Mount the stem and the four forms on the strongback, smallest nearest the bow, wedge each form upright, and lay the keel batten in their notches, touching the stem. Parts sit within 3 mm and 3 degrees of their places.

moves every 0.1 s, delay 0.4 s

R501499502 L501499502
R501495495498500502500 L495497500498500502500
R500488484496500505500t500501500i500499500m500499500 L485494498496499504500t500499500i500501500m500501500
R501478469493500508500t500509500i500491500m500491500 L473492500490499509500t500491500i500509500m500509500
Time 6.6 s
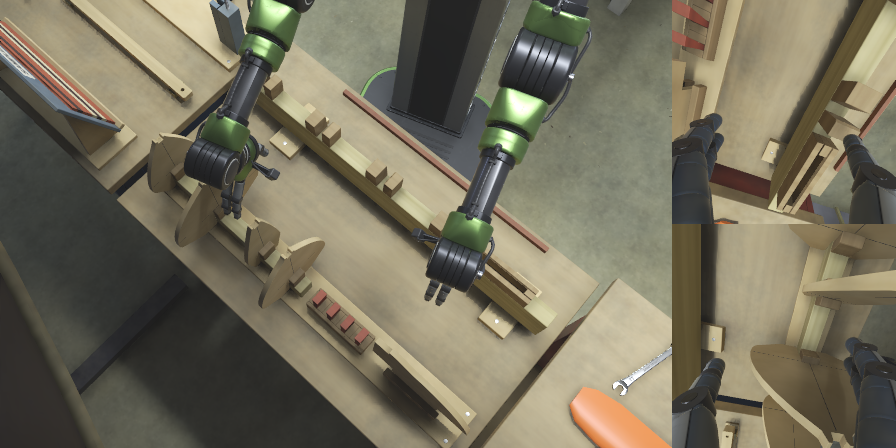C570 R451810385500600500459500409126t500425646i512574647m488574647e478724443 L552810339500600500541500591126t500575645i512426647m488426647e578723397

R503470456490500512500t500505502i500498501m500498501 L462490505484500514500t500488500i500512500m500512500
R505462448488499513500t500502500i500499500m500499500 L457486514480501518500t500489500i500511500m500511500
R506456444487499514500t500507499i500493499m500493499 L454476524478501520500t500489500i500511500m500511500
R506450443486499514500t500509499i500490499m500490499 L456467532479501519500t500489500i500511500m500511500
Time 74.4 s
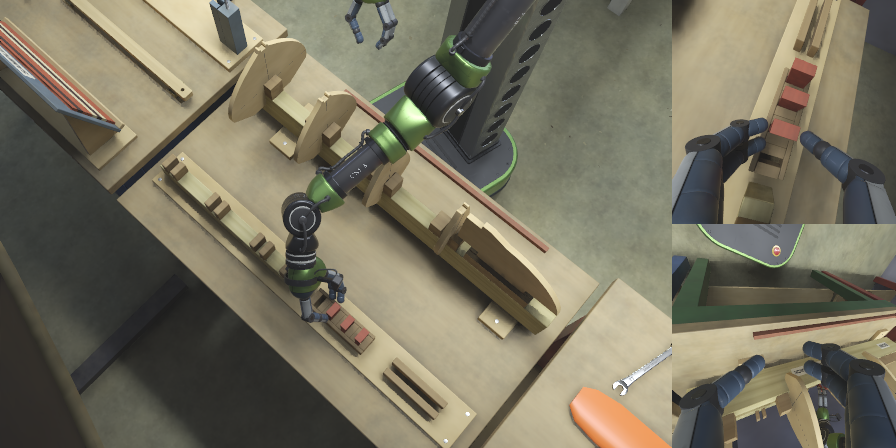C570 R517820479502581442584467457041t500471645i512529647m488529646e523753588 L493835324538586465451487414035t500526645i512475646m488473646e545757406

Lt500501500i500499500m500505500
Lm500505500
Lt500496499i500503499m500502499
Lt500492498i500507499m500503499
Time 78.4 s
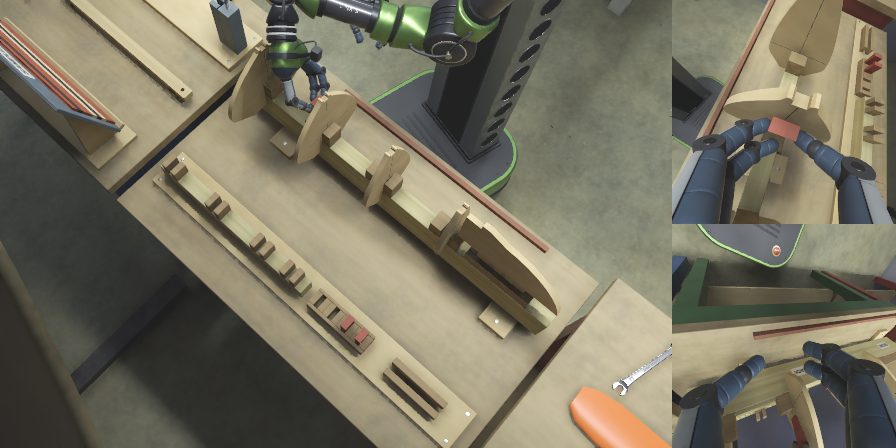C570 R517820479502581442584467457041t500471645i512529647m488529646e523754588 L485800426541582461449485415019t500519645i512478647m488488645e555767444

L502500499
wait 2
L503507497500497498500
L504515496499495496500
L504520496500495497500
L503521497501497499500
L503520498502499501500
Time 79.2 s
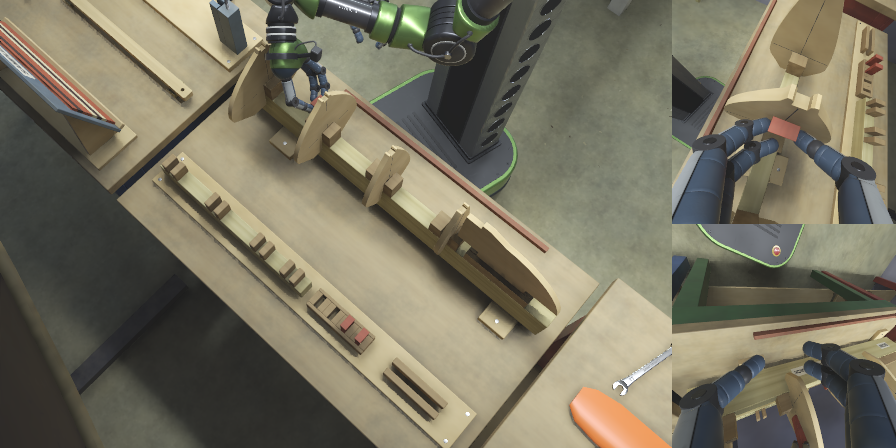C570 R517820479502581442584467457041t500471645i512529647m488529646e523754588 L485800426542582461450485415019t500519645i512478647m488488645e554767444

L503518498
L503514499
L502510499501500501500
L502508499
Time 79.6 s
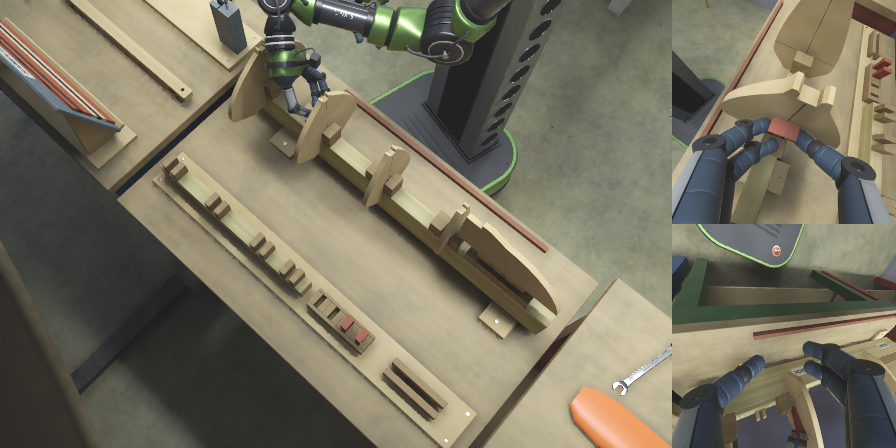C570 R517820479502581442584467457041t500471645i512529647m488529646e523754588 L486805425546580463454486412019t500519645i512478647m488488645e553766444

L502507499
hold
Lt500496499i500510497
Lt500499500i500503499
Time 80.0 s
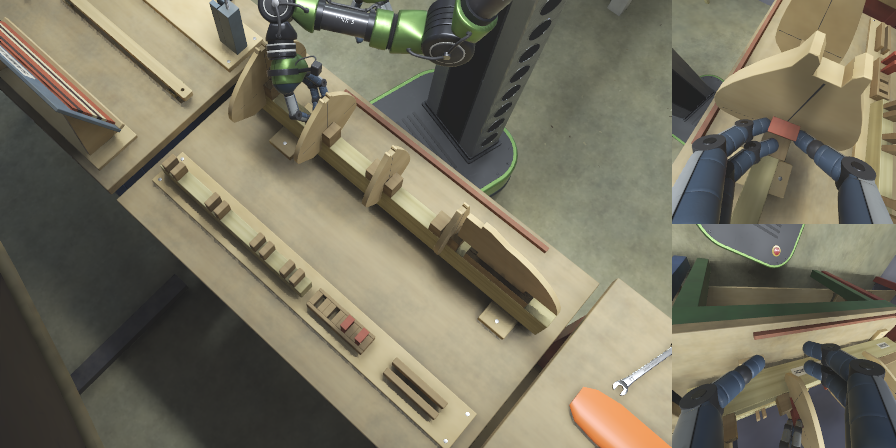C570 R517820479502581442584467457041t500471645i512529647m488529646e523754588 L486810425546581464454487412019t500519644i512478647m488488645e554767444

Lt500501500i500499500m500499500
Lt500502500i500498500m500498500
Lt500504500i500497500m500496500
Lt500506501i500496500m500495501
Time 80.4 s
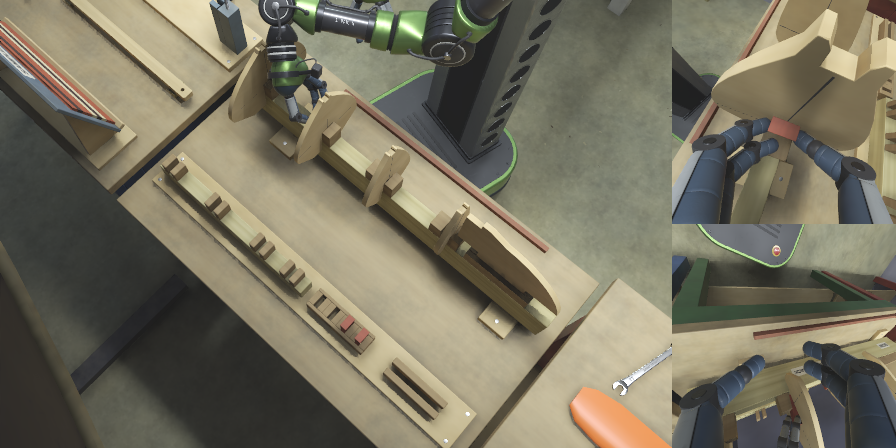C570 R517820479502581442584467457041t500471645i512529647m488529646e523754588 L486812425545582464454487412019t500518644i512478647m488488645e554767444

Lt500512501i500493499m500488501
Lt500514502i500495500m500488502
Lt500515502i500499500m500490501
Lt500514502
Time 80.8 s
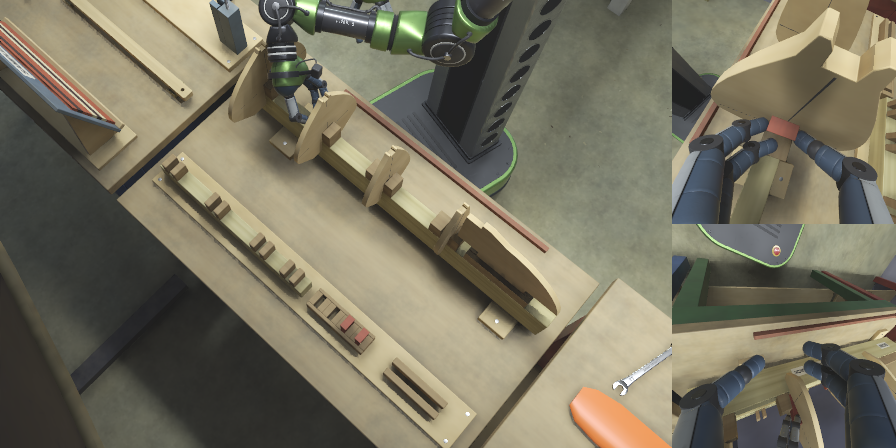C570 R517820479502581442584467457041t500471645i512529647m488529646e523754588 L486812425545582464454487412021t500519644i512475647m488486645e554767444

Lt500514502m500497500
Lt500513502
Lt500513502
hold
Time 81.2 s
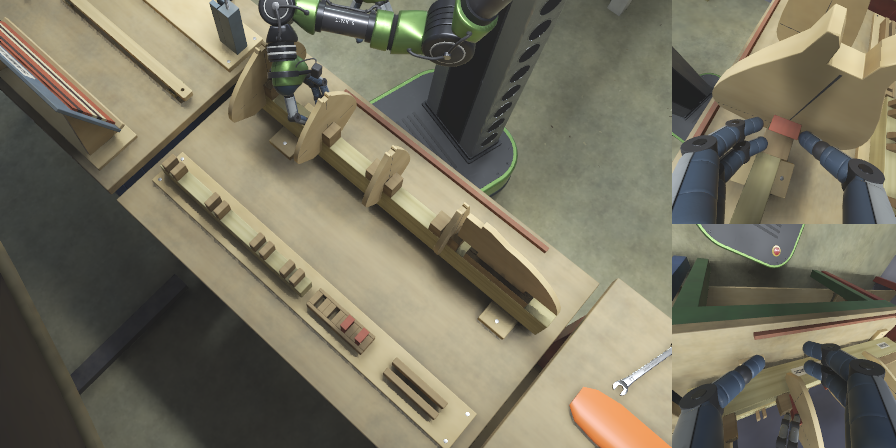C570 R517820479502581442584467457041t500471645i512529647m488529646e523754588 L486812425545582465454488412037t500525644i512470647m488474646e554767444

hold
L501490498t500512502
L498481499
L492476496500499501500
L486477491501498502500
L477479483502498502500t500503500
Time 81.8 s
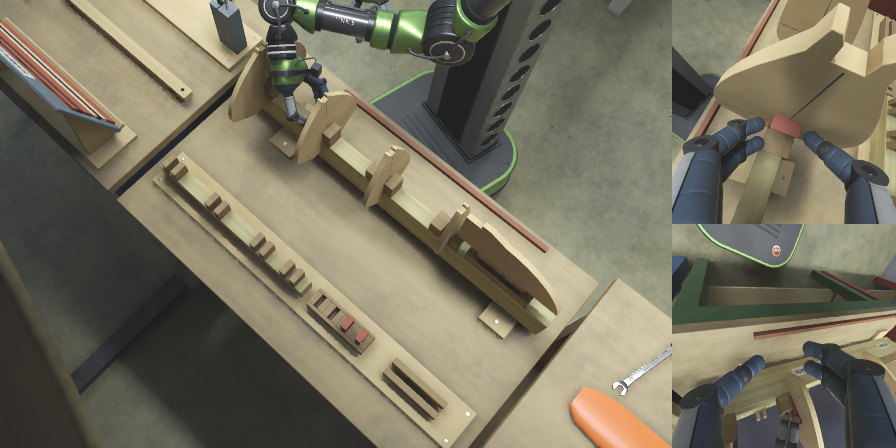C570 R517820479502581442584467457041t500471645i512529647m488529646e523754588 L486812426545582464453488412042t500530645i512471647m488471646e554767444

L469481475503498503500t500499500
L464483464504498503500t500493499
L463487453504498503500t500491499
L471493441504499503500t500492499
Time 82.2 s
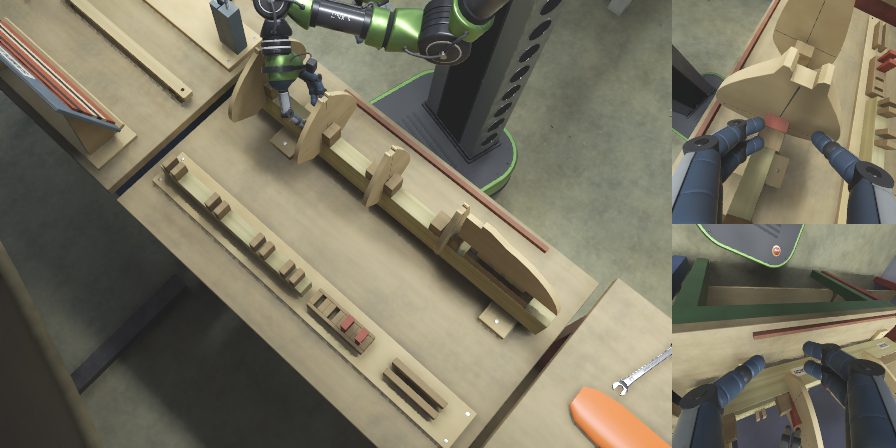C570 R517820479502581442584467457041t500471645i512529647m488529646e523754588 L483805424545583466454488412052t500540647i512471647m488471646e552766444

L483500434504500503500
L499508429
L511514429
L521518429
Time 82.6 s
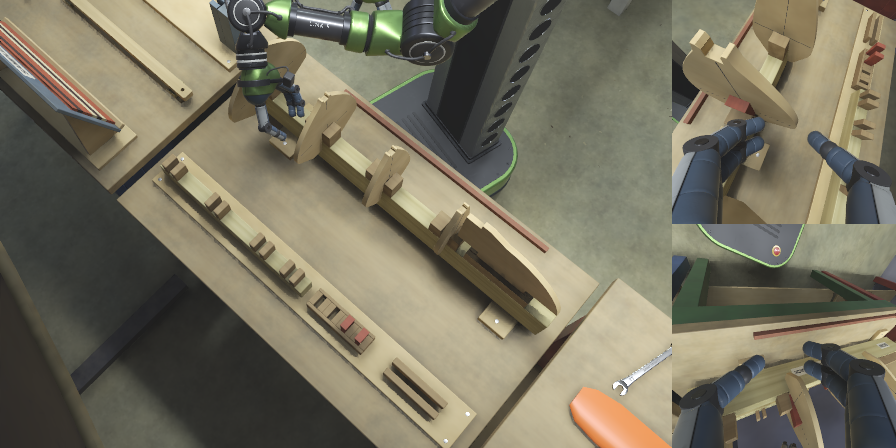C570 R517820479502581442584467457041t500471645i512529647m488529646e523754588 L472801415543585470456490411047t500535646i512471647m488471646e542761440

L525520431
L527521431500501501500
L528520432
L529520432501501501500
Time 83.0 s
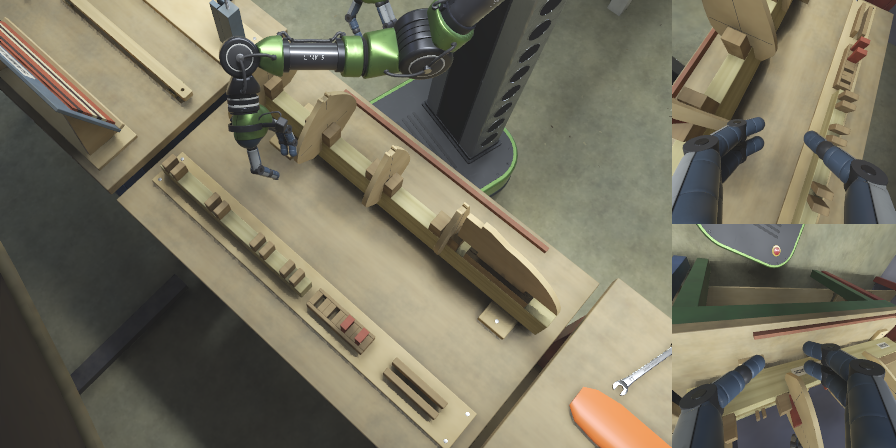C570 R517820479502581442584467457041t500471645i512529647m488529646e523754588 L469803390542587473457493410043t500530646i512471647m488471646e539760432

L530520432500501502500
L531519432
L532519433499502503500
L533519434499502503500
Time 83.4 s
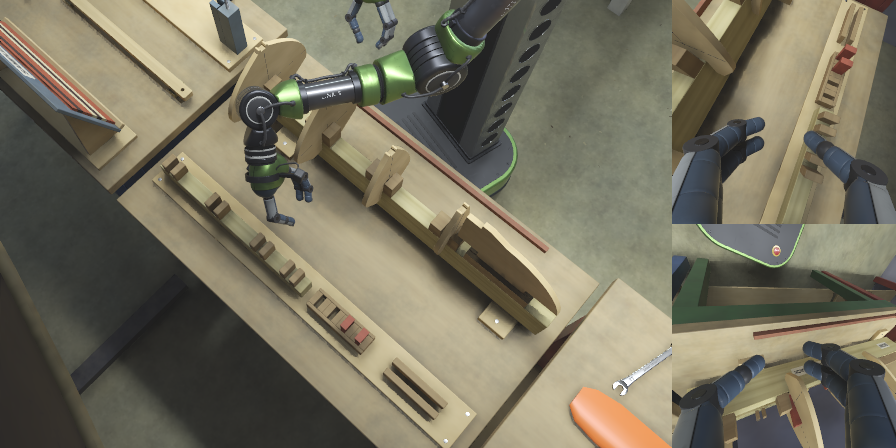C570 R517820479502581442584467457041t500471645i512529647m488529646e523753588 L476809370541587473457493410042t500530646i512471647m488471646e544762424

L533519435499502504500
L533518437500503504500
L531518441500503505500
L526517453500504505500
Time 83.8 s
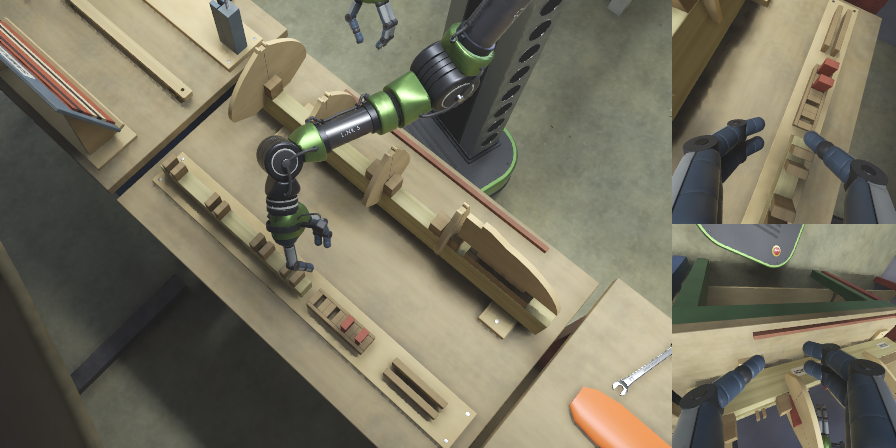C570 R517820479502581442584467457041t500471645i512529647m488529646e523753588 L487817345539588473456493411042t500530646i512471647m488471646e548762417

L519516466
L511511481499502503500
hold
L502502498
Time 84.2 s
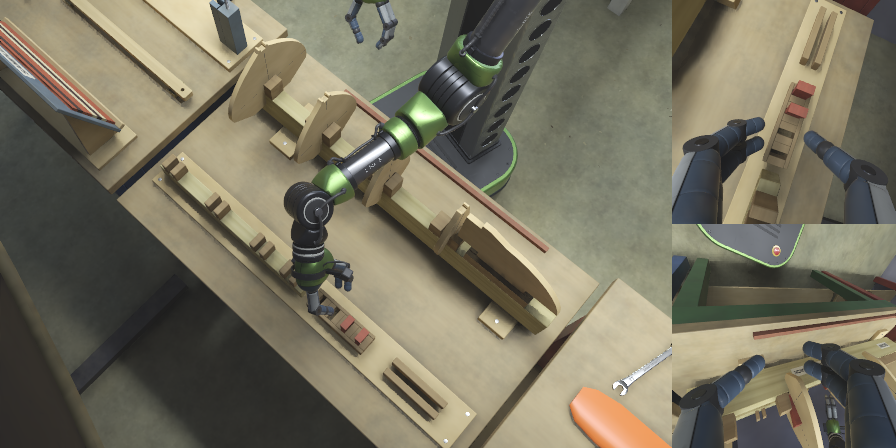C570 R517820479502581442584467457041t500471645i512529647m488529646e523753588 L497823324535590473454491412042t500530646i512471647m488471646e552762410

hold
hold
hold
hold
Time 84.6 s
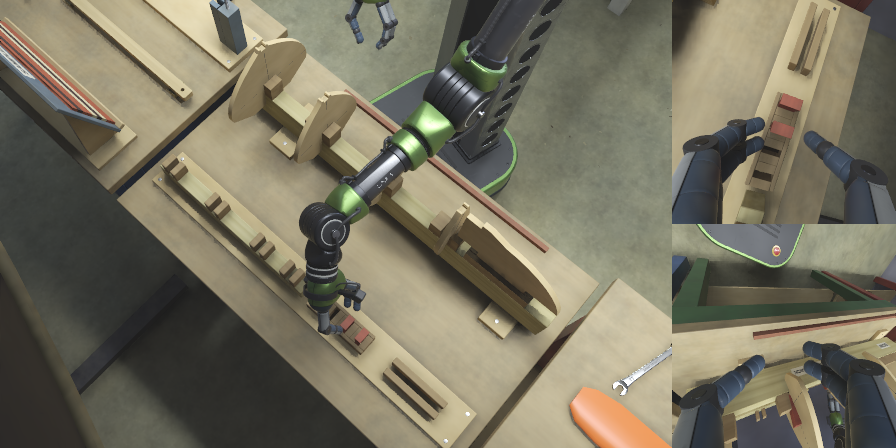C570 R517820479502581442584467457041t500471645i512529647m488529646e523753588 L500827317531591472452489413042t500530646i512471647m488471646e554762406

hold
L500499501
hold
hold
L500499501
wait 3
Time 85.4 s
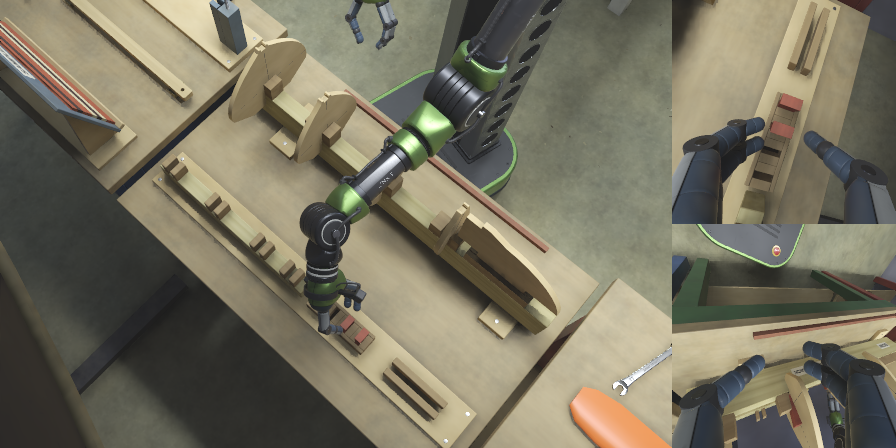C570 R517820479502581442584467457041t500471645i512529647m488529646e523753588 L500827317531591471452489413042t500530646i512471647m488471646e554762406

L501509500t500498499i500502499m500501500
L500518500500501500500t500494499i500505499m500504500
L500525500t500498500i500502500m500501500
L500526500501501500500t500495499i500504499m500503499
L500518500t500495500i500505500m500506500
Lt500498500i500501500m500501500
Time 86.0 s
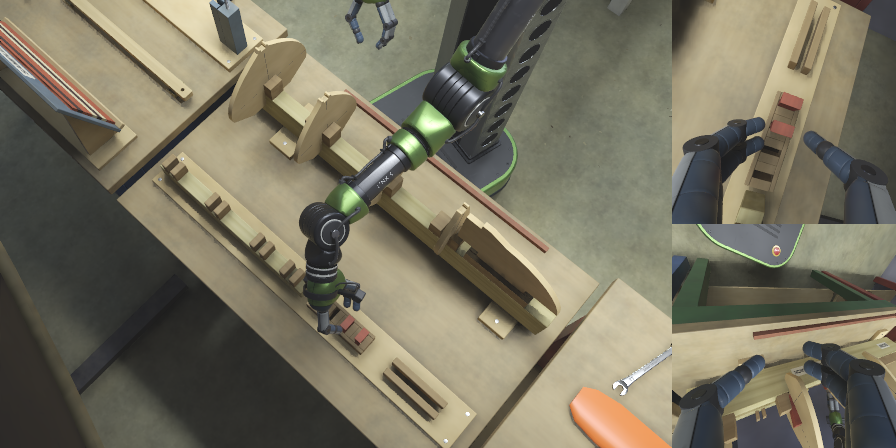C570 R517820479502581442584467457041t500471645i512529647m488529646e523753588 L500828317531591471452489413041t500529645i512472646m488471646e554762406

L501503501t500498500i500502500m500502500
Lt500498501i500502501m500502501
Lt500497501i500504501m500504501
Lt500496500
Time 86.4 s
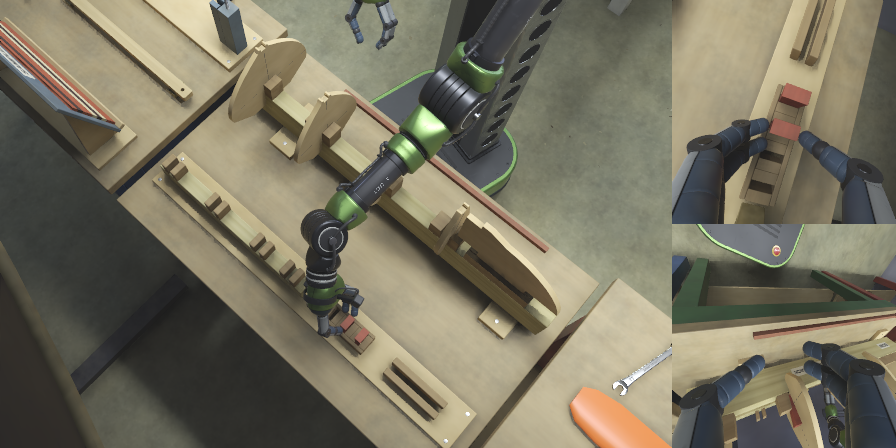C570 R517820479502581442584467457041t500471645i512529647m488529646e523753588 L500836317531591472451490413030t500524645i512477646m488476646e552760404

Lt500501500i500501500m500505500
Lt500498499i500502499m500502499
Lt500494498i500505498m500504498
Lt500490497i500508498m500505498
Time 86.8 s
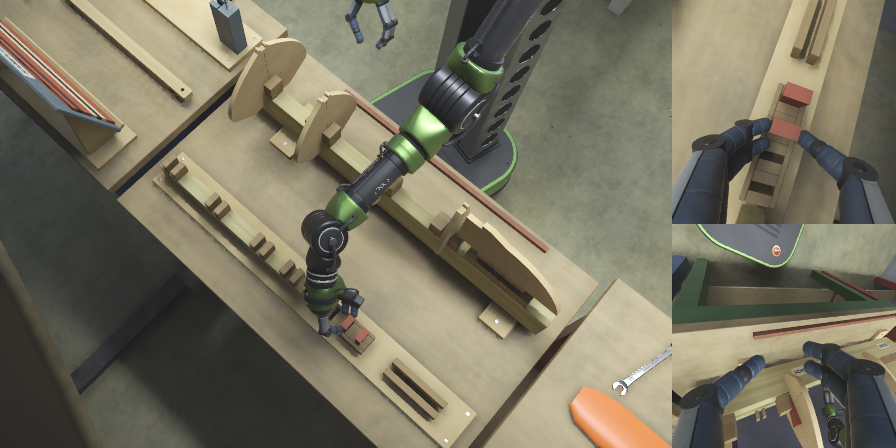C570 R517820479502581442584467457041t500471645i512529647m488529646e523753588 L500837317531591472451490413027t500522646i512478647m488478647e552760404

L501499500t500490497i500509497m500505498
L501498500
L501491500i500510497
L501484500i500511497
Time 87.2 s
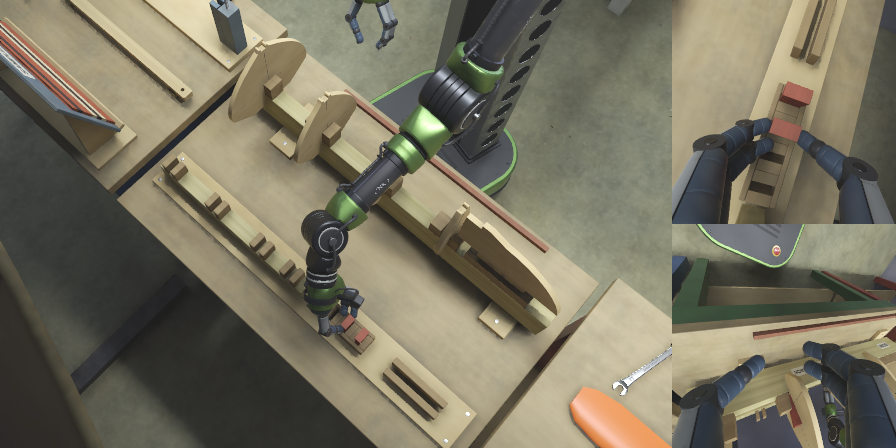C570 R517820479502581442584467457041t500471645i512529647m488529646e523753588 L500837317531591472451490413023t500521645i512479647m488483646e552760404

L501475501m500501500
L501471501
L500469505499500500500
L500471512499499500500
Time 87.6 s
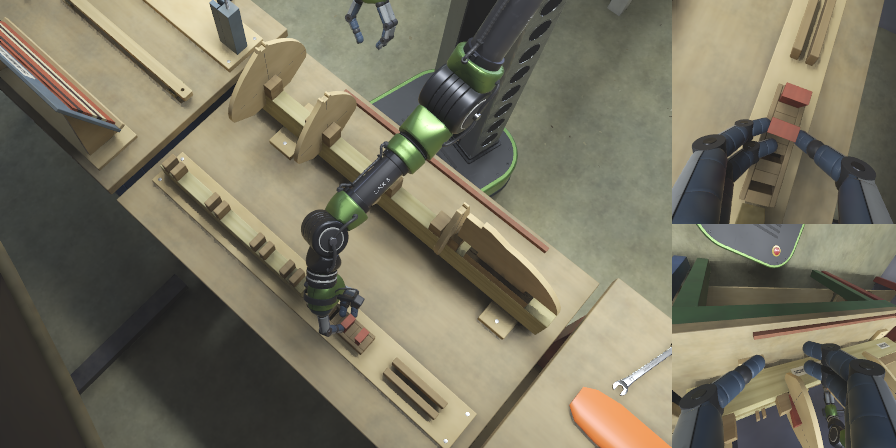C570 R517820479502581442584467457041t500471645i512529647m488529646e523753588 L500835317531591472451490413020t500519645i512478647m488486644e552760404

L499474529498498499500
L497475546497498499500
L497476562
L497476570498499500500
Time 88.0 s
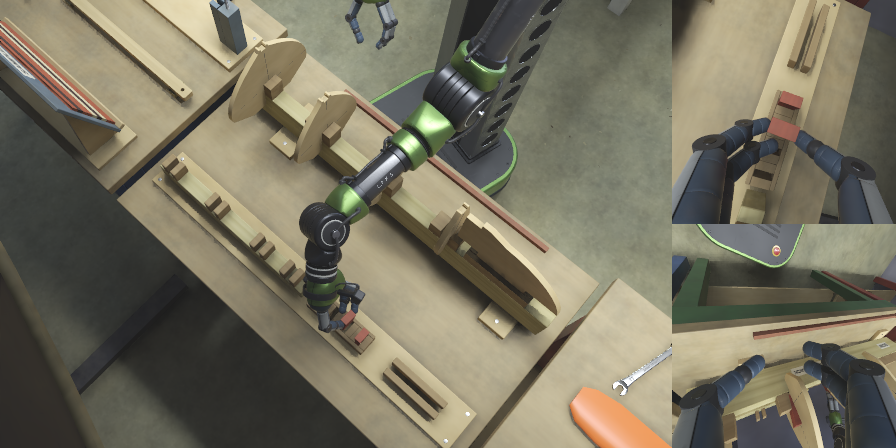C570 R517820479502581442584467457041t500471645i512529647m488529646e523753588 L500826318531591471451489413019t500519645i512478647m488487644e554762406

L498476575
L499475576499499501500
L501475576
R501500500 L503475576500500501500
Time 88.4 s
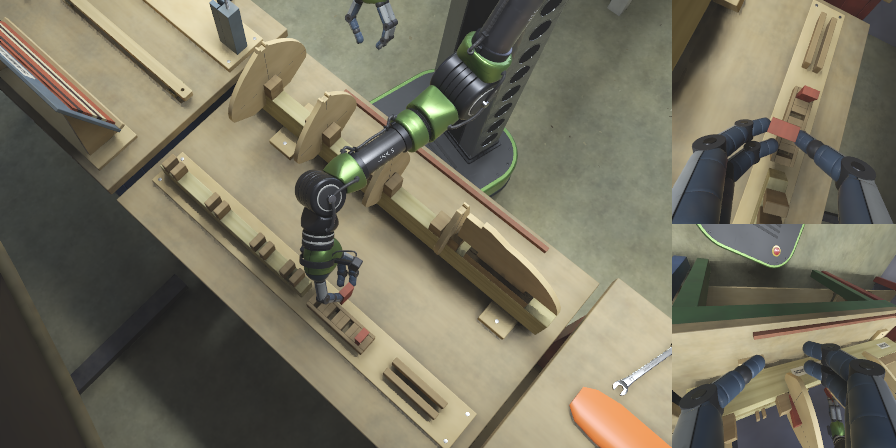C570 R517820479502581442584467457041t500471645i512529647m488529646e523753588 L499819330532590469452487413019t500519645i512478647m488487644e558766415

L508475575
L514476573
L523479566500501499500
L531484557500501497500
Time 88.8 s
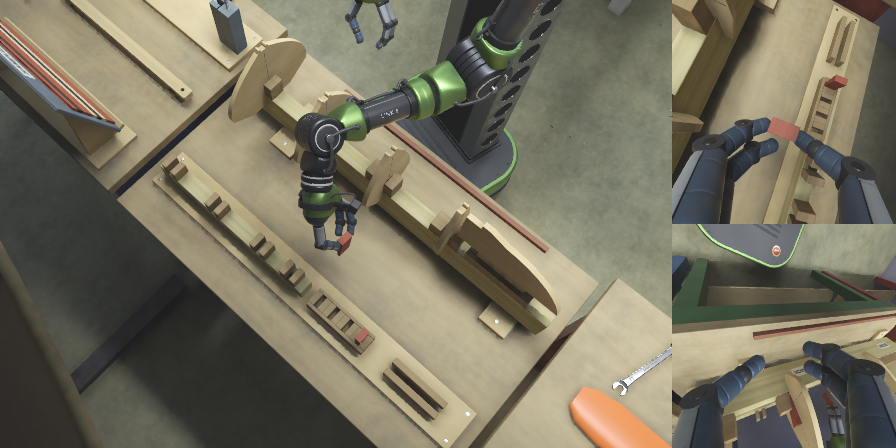C570 R517820479502581442584467457041t500471645i512529647m488529646e523754588 L498810357531590468453485413019t500518645i512478647m488487644e566770426

L537488546500501495500
L538491538501500495500
L535493529501500495500
L530495523
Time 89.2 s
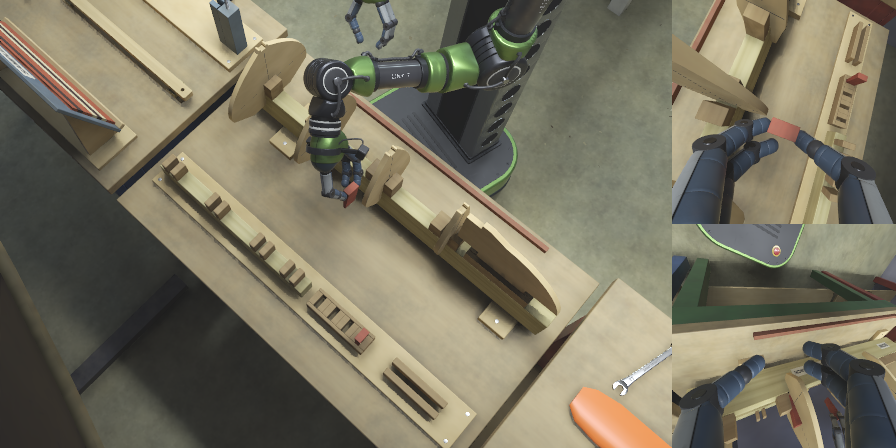C570 R517820479502581442584467457041t500471645i512529647m488529646e523754588 L503803380530590467452484414019t500518645i512478647m488487644e576773434

L520497514500500497500
hold
Lt500494498i500512496
hold
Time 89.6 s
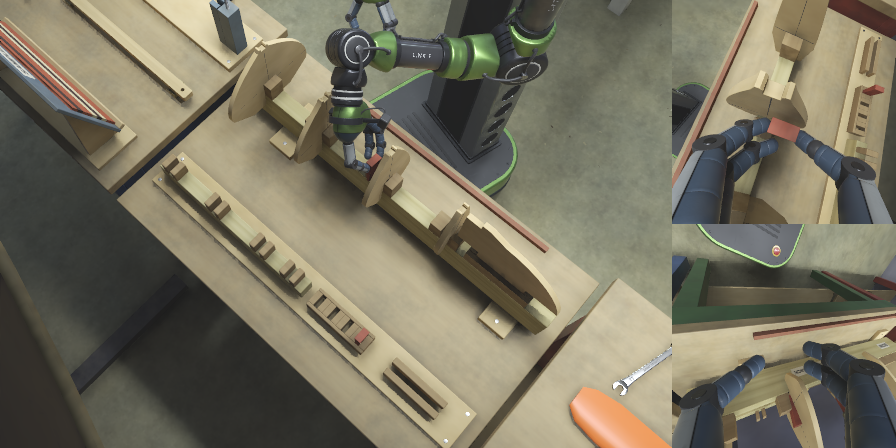C570 R518820479502581442584467457041t500471645i512529647m488529646e523754588 L515800393534588467451487414019t500518645i512478647m488487644e587773437

hold
hold
hold
L501507498500496498500
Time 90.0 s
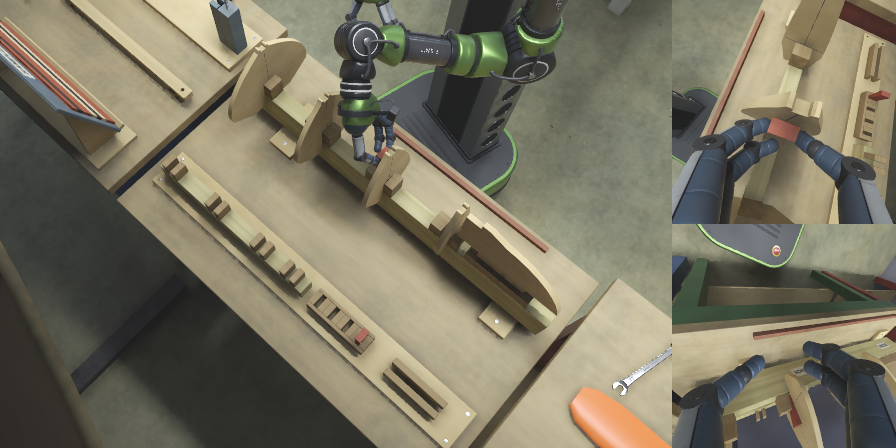C570 R518820479502581442584467457041t500471645i512529647m488529646e523754588 L518799395535587467450488414019t500519645i512478647m488487644e591773437

L501514497500494496500
L502520496500494497500
L502522497501496499500
L502521498501499501500
L502519499502500502500
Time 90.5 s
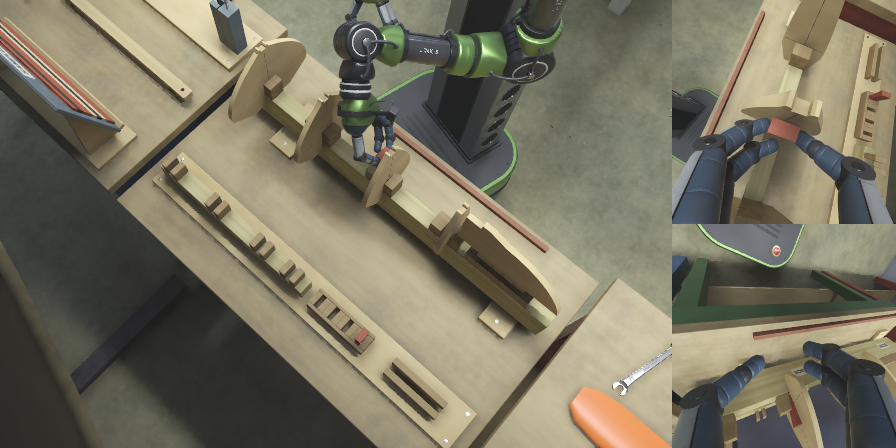C570 R518820479502581442584467457041t500471645i512529647m488529646e523754588 L518799395536587467451488414019t500519645i512478647m488487644e590773437

L502514500
L502511500
L501508500
L501507500
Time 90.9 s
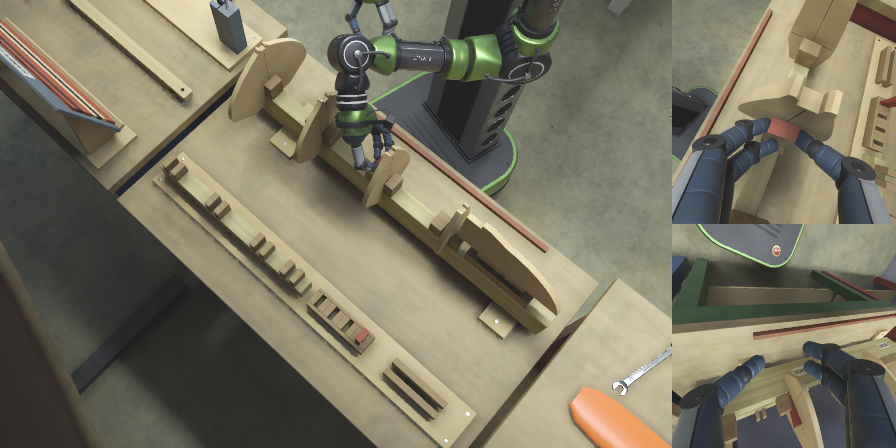C570 R517820479502581442584467457041t500471645i512529647m488529646e523754588 L519806394540587470456490411019t500519645i512478647m488487644e589773437

hold
Lt500495499i500509497
Lt500498500i500503499
Lt500501500i500499500m500499500
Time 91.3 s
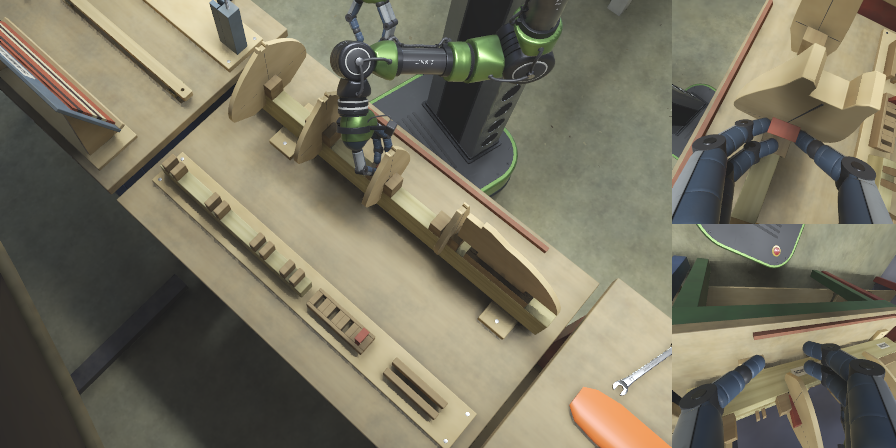C570 R518820479502581442584467457041t500471645i512529647m488529646e523754588 L519810394539587471455490411019t500519645i512478647m488487644e590773437

Lt500502500i500498500m500498500
Lt500503500i500497500m500496500
Lt500505500i500496500m500495500
Lt500510501i500493500m500488502
Lt500511501i500496500m500488502
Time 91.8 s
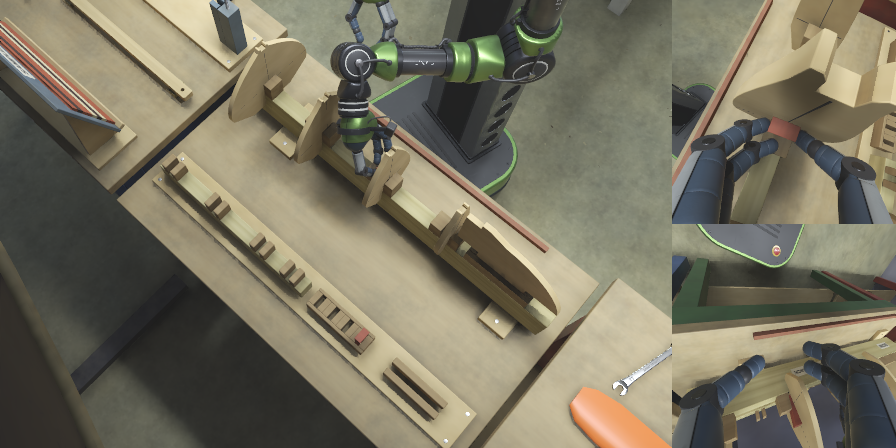C570 R518820479502581442584467457041t500471645i512529647m488529646e523754588 L519812394539587471455490411020t500519645i512477647m488487644e590773437

Lt500512501
Lt500511501m500495501
hold
Lt500508501
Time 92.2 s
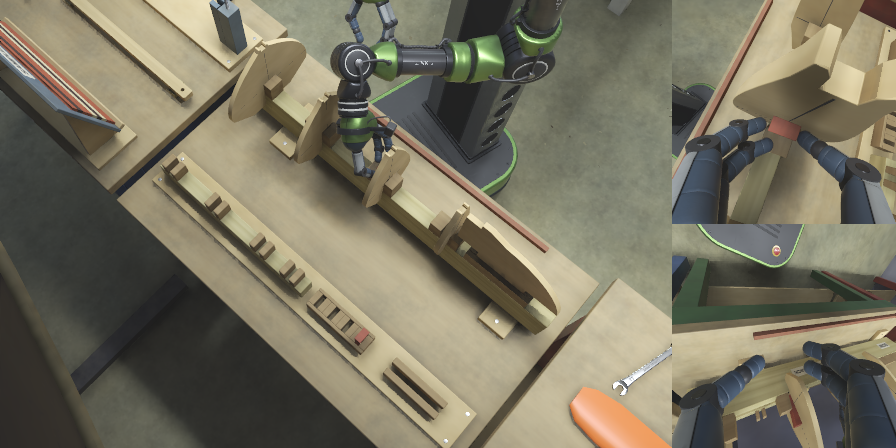C570 R517820479502581442584467457041t500471645i512529647m488529646e523754588 L519812395539587471455490411032t500524645i512471647m488479645e590773437

Lt500508501m500499500
Lm500499500
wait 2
L500490499
L497481500499499500500t500506501
L490478496
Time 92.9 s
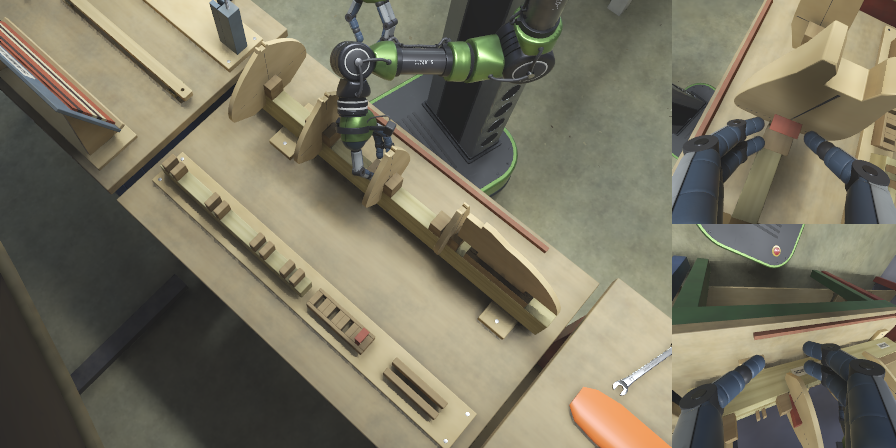C570 R517820479502581442584467457041t500471645i512529647m488529646e523754588 L519812395539588471455491411043t500531645i512471647m488472647e590773437

L483481490499499501500t500502501
L474489481499499501500t500497500
L468495472499498501500t500495500
L464500461t500495499
L465504450499499501500
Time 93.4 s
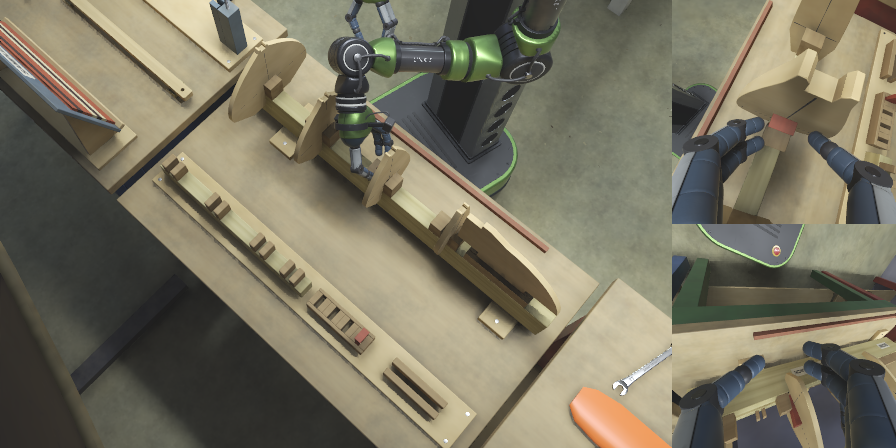C570 R518820479502581442584467457041t500471645i512529647m488529646e523754588 L517808395539587471455490411048t500536646i512471647m488471647e588773437

L473509439498500500500t500498500
L482514431
L493518426497501499500t500499500
L502520423
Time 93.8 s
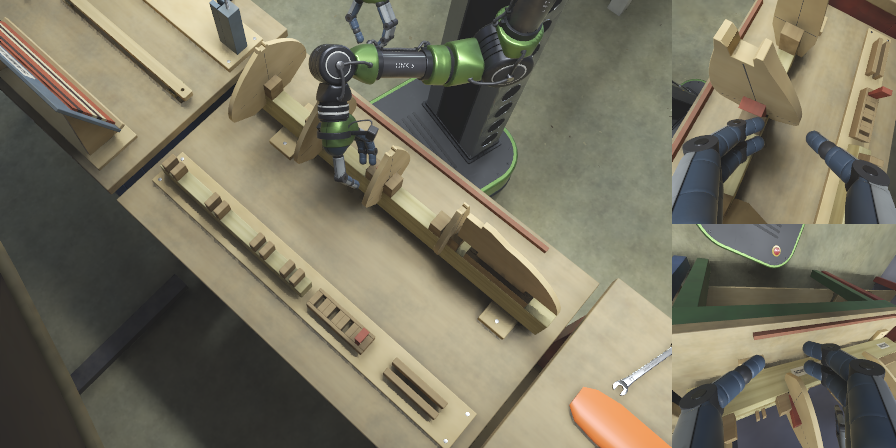C570 R518820479502581442584467457041t500471645i512529647m488529646e523754588 L508805387539587471457489410045t500532646i512471647m488471647e577773435

L508522422497502499500
L511522422
L512523423498502500500
L513522423498503500500
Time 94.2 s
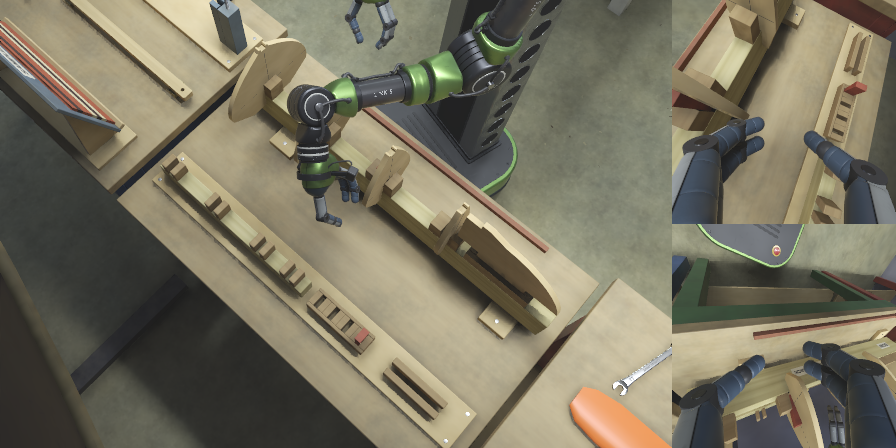C570 R517820479502581442584467457041t500471645i512529647m488529646e523754588 L500809366540587470457488410043t500530646i512471647m488471647e566770429

L514522425499504501500
L515521429500504501500
L513521443500504501500
L510519459500504501500
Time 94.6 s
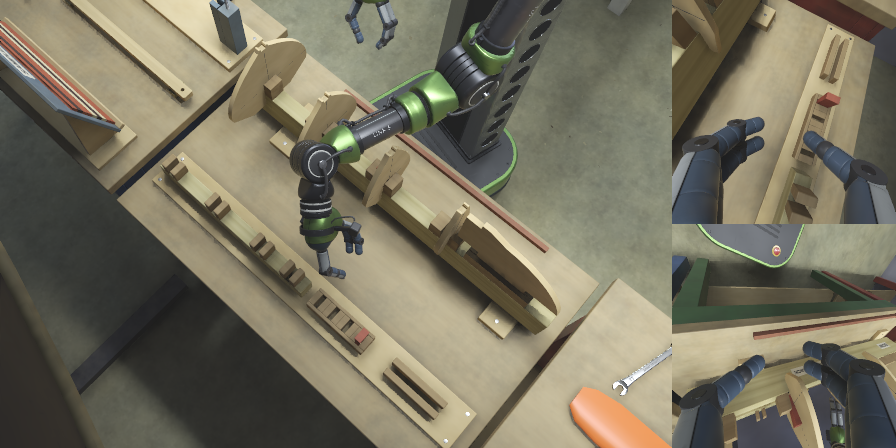C570 R517820479502581442584467457041t500471645i512529647m488529646e523753588 L502816340541585467456487411042t500530645i512471647m488471647e560768420

L506514477
hold
hold
hold
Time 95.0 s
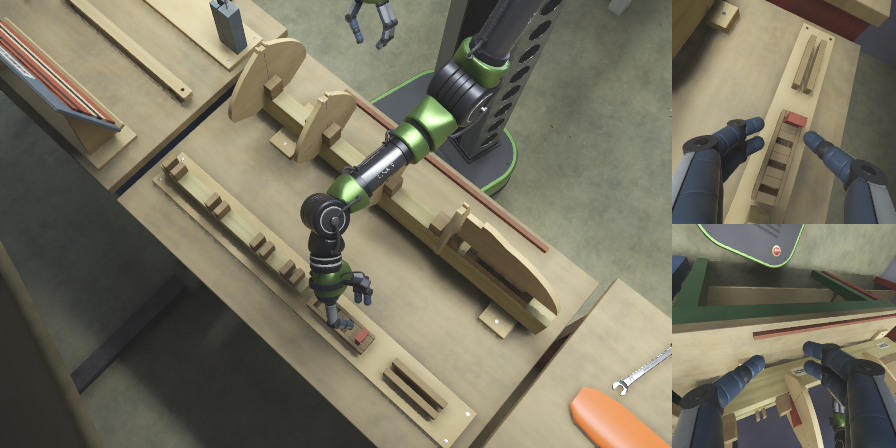C570 R517820479502581442584467457041t500471645i512529647m488529646e523753588 L506824317540585466453487413042t500530645i512471647m488471647e556763408

hold
L501510500t500498500i500503500m500502500
L501519500t500494499i500505499m500504499
L501527500500500501500t500498500i500502500m500502500
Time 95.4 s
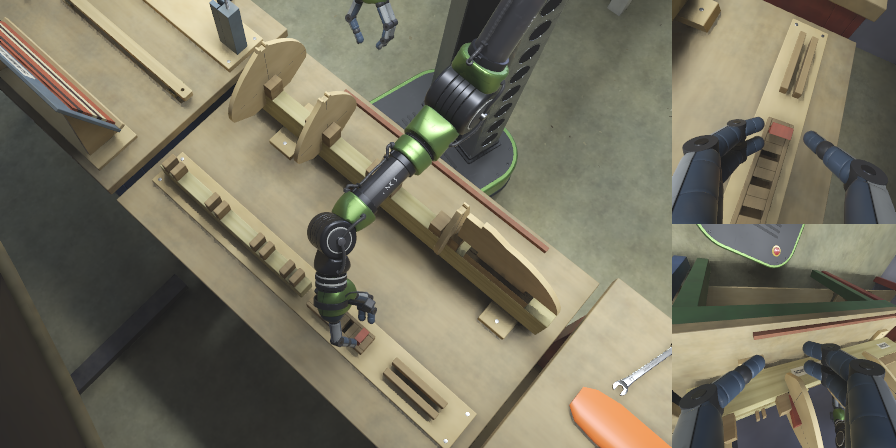C570 R517820479502581442584467457041t500471645i512529647m488529646e523753588 L507827311538586465451487414042t500530645i512471647m488471647e555761404

L500526500t500495499i500505499m500504499
L500519500t500494500i500507500m500506500
Lt500499500i500501500m500500501
Lt500496500i500503500m500503500
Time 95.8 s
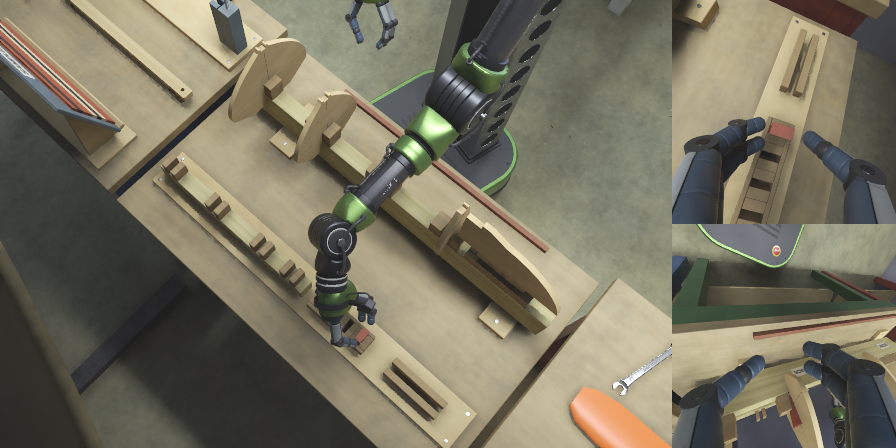C570 R518820479502581442584467457041t500471645i512529647m488529646e523753588 L508829311538585465451487414040t500529645i512472647m488472647e554761404

Lt500496500i500505500m500504500
Li500505500m500505500
Lt500501500i500499500m500504500
Lt500502500m500504500
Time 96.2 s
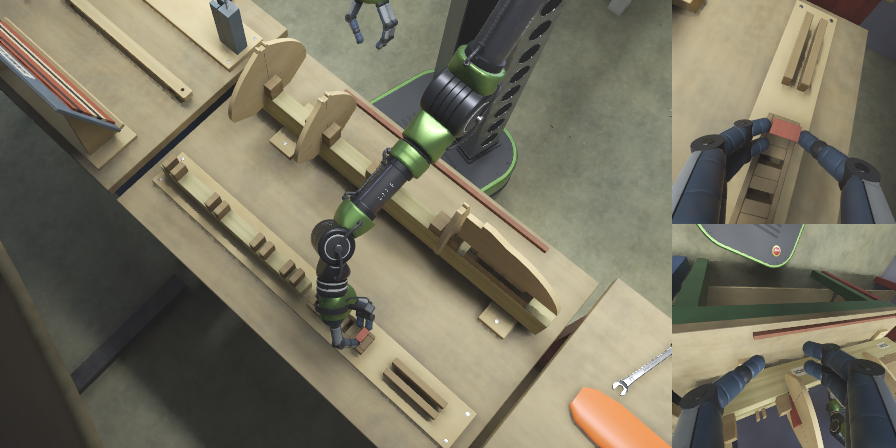C570 R517820479502581442584467457041t500471645i512529647m488529646e523753588 L507837310538586465451486414028t500523645i512478646m488477646e552759402

Lt500496499i500504499m500501500
Lt500492498i500508498m500503499
L501498501t500489497i500510498m500505498
L501492501
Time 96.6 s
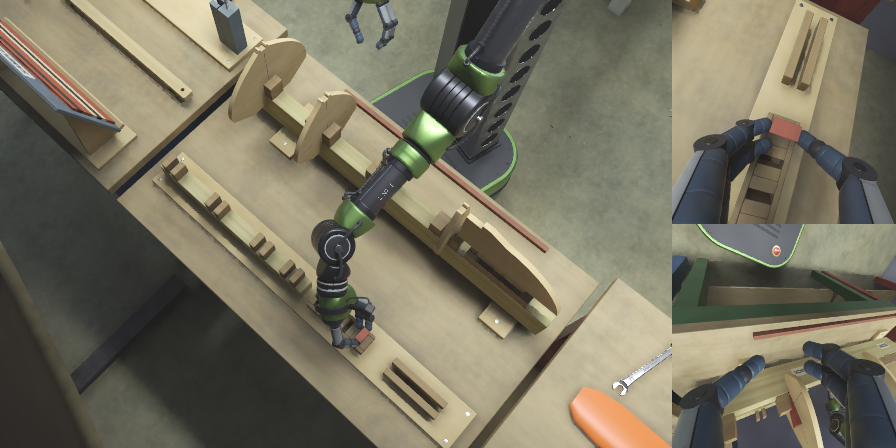C570 R518820479502581442584467457041t500471645i512529647m488529646e523753588 L507837310537586465451486414025t500521645i512478647m488481646e552759402

L501484501i500511497
L501476500i500513496
L501470501m500501500
L503468504
